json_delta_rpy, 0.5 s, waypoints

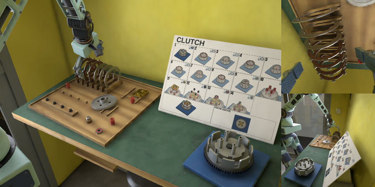R 571 330 117, 30 38 -87, -91 -14 -38, 134. Base. Camera 8 -545 610, 59 60 -54, 69 -72 -6

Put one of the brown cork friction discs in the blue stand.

{"arm": {"position": {"x": 27.5, "y": -3.0, "z": -50.1}, "rotation": {"roll": 0.0, "pitch": -0.1, "yaw": 0.0}}, "base": {"forward": -0.1, "left": 0.1, "turn_left": 0.0}}
